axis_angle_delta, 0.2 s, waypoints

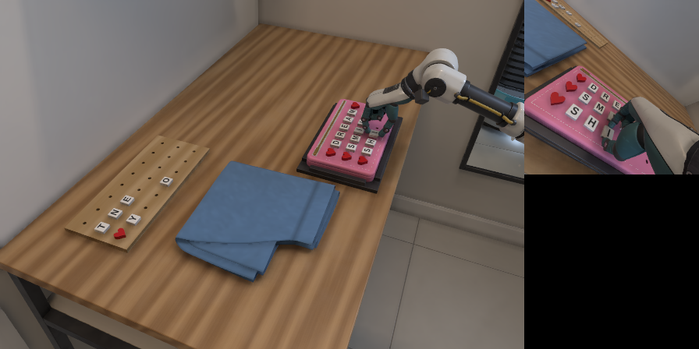R 523 -601 60, 3 0 -100, 99 -17 3, 10, tips 15 30 124, 15 65 125, 7 45 63, -10 42 56, -22 42 51. Base. Camera 588 375 710, 18 -74 -65, -97 -24 0

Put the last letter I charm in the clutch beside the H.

position: 0.0 0.0 -0.2; gripper: 0.0; thumb: 0.1 0.8 -0.2; index: 0.1 -0.7 -0.2; middle: 0.0 0.0 0.0; ring: 0.0 0.0 0.0; little: 0.0 0.0 0.0
base: 0.0 0.0 0.0
